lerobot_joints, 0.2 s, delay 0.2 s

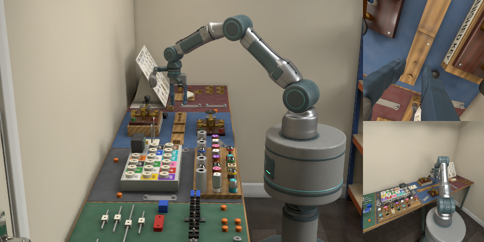R joints 41 44 75 0 60 52, 525 -435 851, 0 0 -100, 100 -6 0, 40. Torso joints 63. Base. Camera 793 2131 1626, -11 -94 -32, -99 12 -1
{"j1.pos": 41.4, "j2.pos": 44.2, "j3.pos": 75.4, "j4.pos": 0.1, "j5.pos": 60.5, "j6.pos": 51.9, "grip.pos": 44, "t1.pos": 63.3, "forward.pos": 0.0, "left.pos": 0.0, "turn_left.pos": 0.0}

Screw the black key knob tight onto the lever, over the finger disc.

{"j1.pos": 39.8, "j2.pos": 55.0, "j3.pos": 56.3, "j4.pos": 0.1, "j5.pos": 67.8, "j6.pos": 59.2, "grip.pos": 44, "t1.pos": 63.3, "forward.pos": 0.0, "left.pos": -0.1, "turn_left.pos": 0.0}
